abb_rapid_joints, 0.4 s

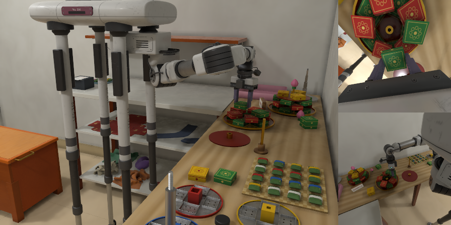R joints 46 106 -82 131 -73 86 19, 569 131 109, 0 -1 -100, 92 -40 1, 54. Torso joints 563. Base. Camera 654 -1218 479, -29 91 -30, 95 31 1
MoveAbsJ [45.9,105.9,-81.6,130.5,-72.7,86.3,18.9], vmax, fine, tool0;
g_MoveTo 53.5;
Set_torso [563.4];
Set_base [0.0,0.0,0.0];

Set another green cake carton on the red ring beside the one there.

MoveAbsJ [45.9,105.5,-82.6,130.9,-73.7,85.6,19.0], vmax, fine, tool0;
g_MoveTo 51.8;
Set_base [0.0,-0.1,0.0];
